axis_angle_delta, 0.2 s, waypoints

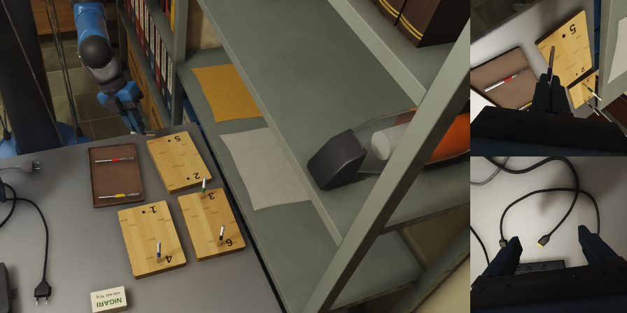R 558 -162 99, 0 0 -100, 0 100 0, 94. L 460 230 104, 37 30 -88, 56 68 47, 7. Camera 1306 -16 1035, -55 36 -76, 42 90 12

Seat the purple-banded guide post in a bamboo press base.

right position: 0.0 0.0 0.0
left position: -0.7 3.2 0.8; rotation: -0.47 -0.58 0.67 17.8; gripper: 0.0
